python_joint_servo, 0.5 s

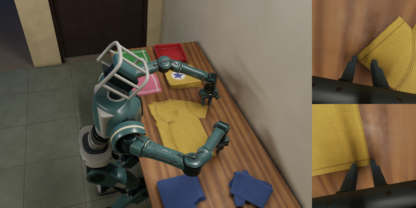R joints 94 43 -98 86 -87 85 -47, 523 -242 28, 0 -1 -100, 100 -1 0, 29. L joints 98 10 -117 45 -66 79 -60, 621 131 25, 0 0 -100, -100 0 0, 31. Torso joints 254. Base. Camera -114 -1090 1384, 22 67 -71, 96 -26 5
right.servo_j([1.638, 0.757, -1.712, 1.505, -1.521, 1.482, -0.820])
right.gripper.move(0.029)
left.servo_j([1.715, 0.170, -2.042, 0.778, -1.148, 1.373, -1.040])
left.gripper.move(0.031)
torso.move(0.254)
base.move(0.000, 0.000, 0.000)

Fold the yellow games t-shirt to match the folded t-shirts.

right.servo_j([1.612, 0.755, -1.719, 1.500, -1.538, 1.455, -0.821])
left.servo_j([1.684, 0.152, -2.042, 0.736, -1.151, 1.369, -1.057])
left.gripper.move(0.028)
